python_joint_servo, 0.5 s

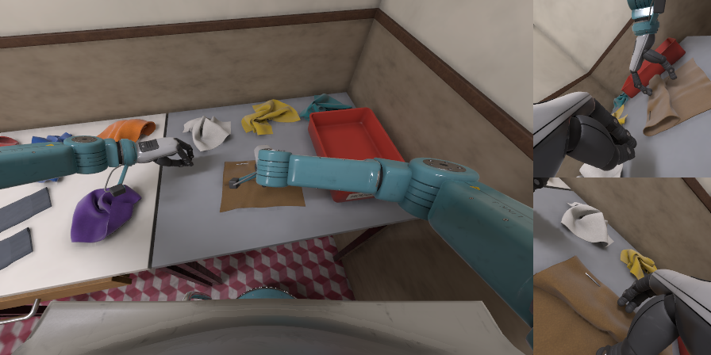R joints 64 14 -87 98 16 -82 81, 492 11 42, 7 0 -100, 99 9 7, 63, tips 15 8 124, 21 85 125, 4 86 125. L joints 85 64 -113 95 -1 21 66, 503 227 78, 25 -35 -90, -43 80 -43, 0, tips 13 -40 124, 22 -48 125, 4 -50 125. Torso joints 294. Base. Head 0 57. Camera 143 0 555, 54 0 -84, 0 -100 0
right.servo_j([1.116, 0.252, -1.510, 1.717, 0.283, -1.427, 1.414])
right.gripper.move(0.063)
right.move_thumb(0.015, 0.008, 0.124)
right.move_index(0.021, 0.085, 0.125)
right.move_middle(0.004, 0.086, 0.125)
left.servo_j([1.485, 1.109, -1.965, 1.664, -0.023, 0.358, 1.155])
left.gripper.move(0.000)
left.move_thumb(0.013, -0.040, 0.124)
left.move_index(0.022, -0.048, 0.125)
left.move_middle(0.004, -0.050, 0.125)
torso.move(0.294)
base.move(0.000, 0.000, 0.000)
head.move(-0.001, 1.000)

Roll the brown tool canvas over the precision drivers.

right.servo_j([1.137, 0.226, -1.493, 1.615, 0.333, -1.368, 1.372])
right.gripper.move(0.077)
right.move_thumb(0.015, -0.001, 0.124)
right.move_index(0.021, 0.095, 0.126)
right.move_middle(0.004, 0.095, 0.125)
left.move_thumb(0.014, -0.044, 0.123)
left.move_index(0.023, -0.050, 0.125)
left.move_middle(0.004, -0.049, 0.125)
